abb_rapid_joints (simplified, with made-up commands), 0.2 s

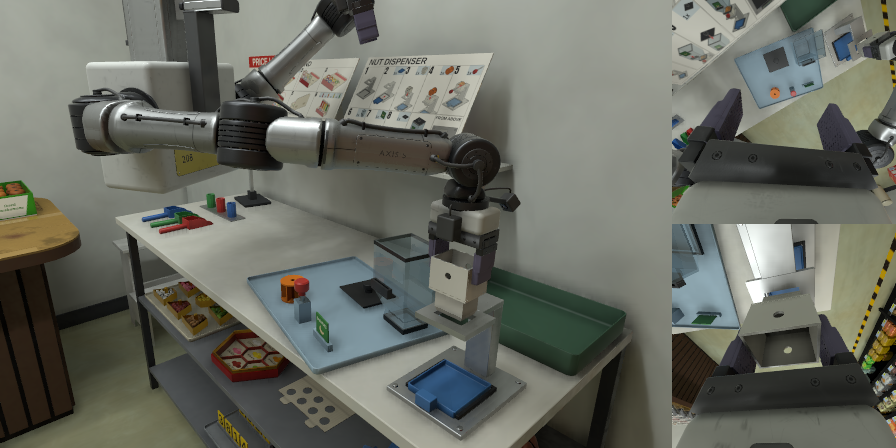R joints 91 13 -103 38 101 -84 -39, 719 -188 247, -1 0 -100, 89 -46 0, 70. L joints 135 25 -96 92 -63 101 -93, 462 91 618, 24 9 -97, 34 -94 0, 94. Torso joints 413. Base. Camera 799 -892 545, -37 88 -31, 92 38 -1
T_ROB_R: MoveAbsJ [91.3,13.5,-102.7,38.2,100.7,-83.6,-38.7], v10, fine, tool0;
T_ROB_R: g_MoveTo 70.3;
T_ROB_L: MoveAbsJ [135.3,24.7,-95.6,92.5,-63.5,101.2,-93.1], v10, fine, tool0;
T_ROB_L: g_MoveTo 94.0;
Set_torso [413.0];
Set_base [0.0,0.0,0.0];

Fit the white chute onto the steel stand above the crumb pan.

T_ROB_R: MoveAbsJ [90.2,13.6,-102.6,38.3,100.2,-82.7,-38.7], v60, fine, tool0;
T_ROB_R: g_MoveTo 61.3;
